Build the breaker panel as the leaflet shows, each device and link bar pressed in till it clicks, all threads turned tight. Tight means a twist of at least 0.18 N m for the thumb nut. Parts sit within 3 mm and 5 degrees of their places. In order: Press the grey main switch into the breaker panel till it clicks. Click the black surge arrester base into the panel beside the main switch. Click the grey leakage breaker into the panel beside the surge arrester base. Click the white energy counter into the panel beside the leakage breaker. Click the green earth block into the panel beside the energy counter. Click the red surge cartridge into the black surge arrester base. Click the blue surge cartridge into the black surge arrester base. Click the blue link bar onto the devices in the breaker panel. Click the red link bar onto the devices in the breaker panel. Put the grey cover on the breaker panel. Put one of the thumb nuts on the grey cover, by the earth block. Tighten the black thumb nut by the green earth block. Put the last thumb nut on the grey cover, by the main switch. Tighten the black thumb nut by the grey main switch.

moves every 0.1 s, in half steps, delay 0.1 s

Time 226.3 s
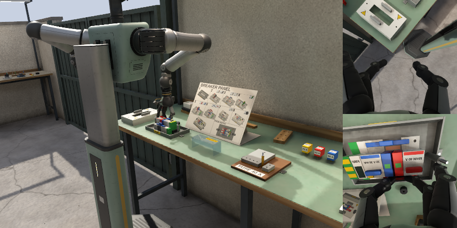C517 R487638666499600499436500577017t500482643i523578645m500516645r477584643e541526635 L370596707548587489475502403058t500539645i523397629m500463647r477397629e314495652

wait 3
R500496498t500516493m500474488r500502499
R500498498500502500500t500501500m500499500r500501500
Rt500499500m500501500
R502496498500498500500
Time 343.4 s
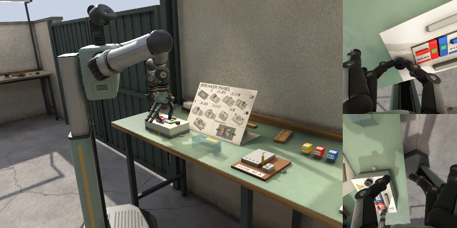C517 R486617604500600500420500439041t500469645i523602629m500528647r477599633e489517536 L466633675500600500515500401021t500521644i523412640m500482647r477415642e473518734

L496498498502608500500i500504502r500504502e501488490
L496498498500606500500i500504502r500504502
L496498496500606502500
L496498498502604502500t500489497i500504502r500503501
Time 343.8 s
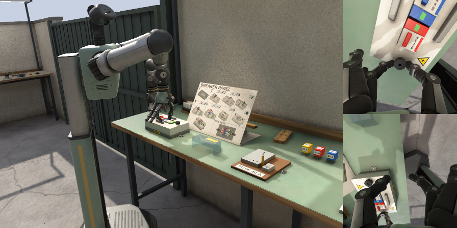C517 R486617604500600500420500439041t500469645i523602629m500528647r477599633e489517536 L466633675501600500440500420021t500521644i523417643m500482647r477418643e473516733

L496498498500598500500e497490494
L496498498500560500500i500503501r500503501
L496498498500520500500
hold
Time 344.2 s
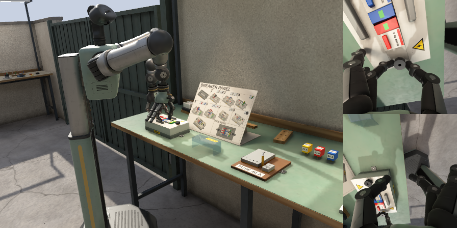C517 R486617604500600500420500439041t500469645i523602629m500528647r477599633e489517536 L466633675500600500405500470021t500520645i523420644m500481647r477421644e473514731

hold
hold
L496498498500496500500t500495499m500510497
L496498498500494500500t500499500m500501500
L496498498500492500500t500501500m500499500
